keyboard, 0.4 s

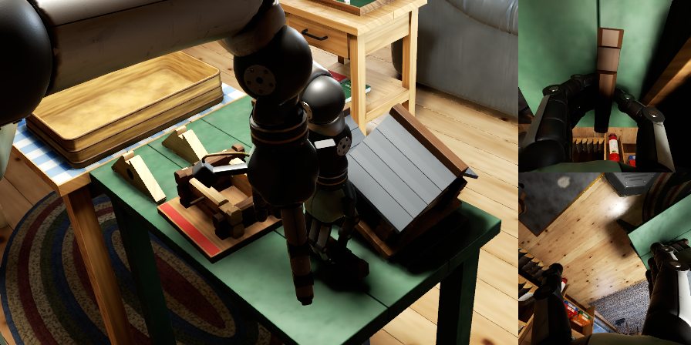R -16 520 600, 0 100 0, -16 0 99, 126, tips 0 -75 145, 23 74 147, 0 74 147, -23 74 147. L 54 830 947, 0 100 0, 81 0 59, 21, tips 0 20 144, 23 -19 147, 0 -19 146, -23 -19 147. Base. Camera 1680, -6 57 82, 99 10 0

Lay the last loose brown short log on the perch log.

L> a12 r64 w3 q5 x15 thumb 0 1 1 index 0 -1 1 middle 0 -1 0 ring 0 -1 0
